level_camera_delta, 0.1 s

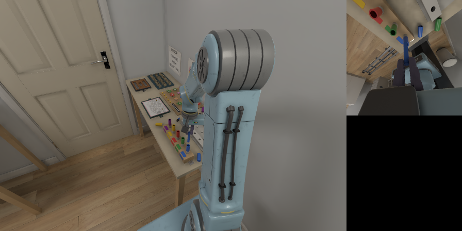R 69 504 456, 0 99 -13, 100 0 -6, 10. Camera 664, 0 66 75, 100 0 0

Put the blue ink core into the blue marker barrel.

R500502495500500500497
